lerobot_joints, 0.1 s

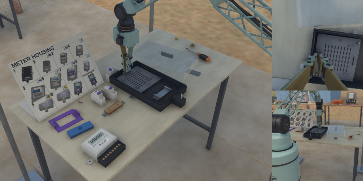R joints 0 61 66 0 54 -90, 1021 -5 59, -1 0 -100, -100 1 1, 5. Torso joints 158. Camera 82 963 966, 52 -58 -62, -74 -67 0
{"j1.pos": 0.3, "j2.pos": 60.9, "j3.pos": 65.7, "j4.pos": 0.0, "j5.pos": 53.7, "j6.pos": -89.9, "grip.pos": 3, "t1.pos": 157.7}

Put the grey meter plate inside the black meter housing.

{"j1.pos": 0.3, "j2.pos": 61.0, "j3.pos": 65.8, "j4.pos": 0.0, "j5.pos": 53.7, "j6.pos": -89.9, "grip.pos": 8, "t1.pos": 157.6}
